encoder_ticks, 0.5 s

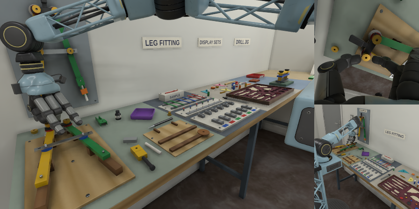R joints -8 73 58 61 -57 74 -141, 785 472 65, -2 -1 -100, -94 -35 3, 27, tips 0 -27 158, 30 123 159, 0 24 160, -30 115 165. Torso joints 488. Camera 140 532 297, 71 -63 -33, -67 -74 -4
1952,2876,2713,2741,1396,2890,441,27,0,-27,158,30,123,159,0,24,160,-30,115,165,488

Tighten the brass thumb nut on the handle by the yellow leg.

1968,2909,2779,2740,1326,2923,348,27,0,-26,158,30,125,157,0,24,160,-30,123,159,490
